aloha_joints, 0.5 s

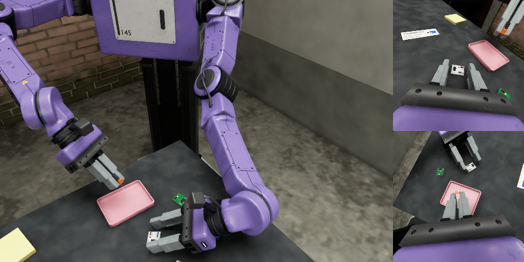R joints 94 18 72 74 112 45 -50, 598 75 73, 14 65 -75, 98 -21 0, 9. L joints 61 -3 -125 34 -27 124 -146, 674 190 18, 17 -89 -42, -98 -18 0, 44. Torso joints 702. Camera 1002 345 577, -76 -16 -63, -20 98 -1
[1.059, -0.050, -2.184, 0.598, -0.476, 2.159, -2.552, 0.47, 1.644, 0.306, 1.258, 1.285, 1.956, 0.783, -0.864, 0.09, 0.702]

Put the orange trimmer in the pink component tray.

[1.049, -0.079, -2.388, 0.839, -0.608, 2.403, -2.556, 0.47, 1.703, 0.092, 1.105, 1.087, 1.932, 0.970, -0.840, 0.00, 0.702]
